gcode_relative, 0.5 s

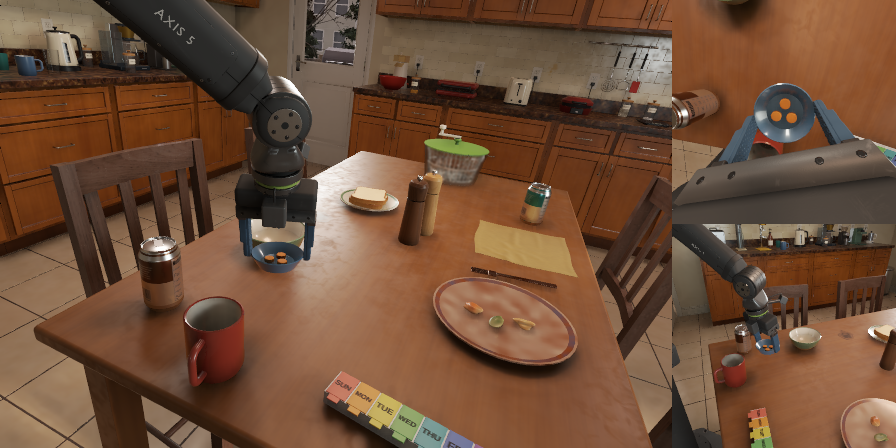R 152 -481 152, 21 -8 -97, -35 -94 0, 82. Camera -379 -348 451, 84 -36 -41, -35 -93 9

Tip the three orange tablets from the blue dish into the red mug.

G91 G1 X-55.6 Y85.4 Z-8.0 A2.2 B5.5 C0.0 S70.0
